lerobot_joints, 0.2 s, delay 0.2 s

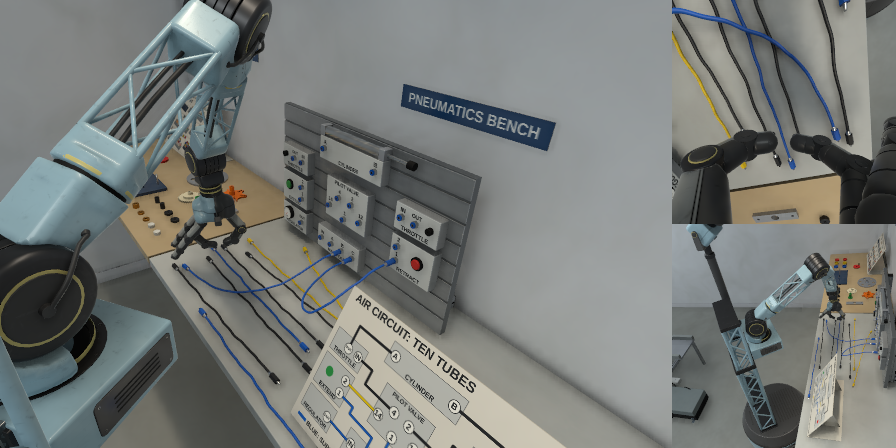R joints 12 52 35 107 -55 36 -68, 701 147 94, 7 -2 -100, -59 81 -6, 14, tips 0 -20 158, 30 124 157, 0 18 160, -30 125 157. Torso joints 603. Base. Camera -202 -471 769, 84 25 -49, 31 -95 5
{"j1.pos": 12.3, "j2.pos": 52.1, "j3.pos": 34.6, "j4.pos": 106.7, "j5.pos": -55.2, "j6.pos": 35.7, "j7.pos": -68.2, "grip.pos": 9, "thumb_x.pos": 0.0, "thumb_y.pos": -20.0, "thumb_z.pos": 158.3, "index_x.pos": 30.3, "index_y.pos": 124.4, "index_z.pos": 157.1, "middle_x.pos": 0.0, "middle_y.pos": 17.6, "middle_z.pos": 160.0, "ring_x.pos": -30.3, "ring_y.pos": 124.6, "ring_z.pos": 157.0, "t1.pos": 603.1, "forward.pos": 0.0, "left.pos": 0.0, "turn_left.pos": 0.0}

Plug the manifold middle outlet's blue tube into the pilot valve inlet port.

{"j1.pos": 10.1, "j2.pos": 57.4, "j3.pos": 43.2, "j4.pos": 103.2, "j5.pos": -53.8, "j6.pos": 43.4, "j7.pos": -88.6, "grip.pos": 9, "thumb_x.pos": 0.0, "thumb_y.pos": -19.9, "thumb_z.pos": 158.4, "index_x.pos": 30.3, "index_y.pos": 124.4, "index_z.pos": 157.0, "middle_x.pos": 0.0, "middle_y.pos": 17.3, "middle_z.pos": 159.8, "ring_x.pos": -30.3, "ring_y.pos": 124.8, "ring_z.pos": 157.3, "t1.pos": 603.1, "forward.pos": 0.1, "left.pos": 0.0, "turn_left.pos": 0.0}
